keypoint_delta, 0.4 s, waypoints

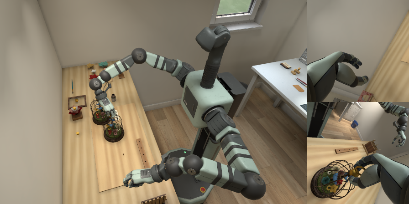R -222 905 779, -1 100 0, 66 0 -75, 24, tips 13 22 103, 19 59 105, 5 59 104, -8 34 55. L -54 810 326, -39 91 -15, 92 39 1, 32, tips 12 -17 104, 20 -62 105, 6 -62 105, -8 -33 55. Base. Camera 1113, 3 71 70, 100 -4 0

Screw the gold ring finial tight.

R500500498485499481519499517t499495501i500497500m500497501r500500501 L501500499503502500495498500t500500500i500500500m500500500r500500500 B500500500
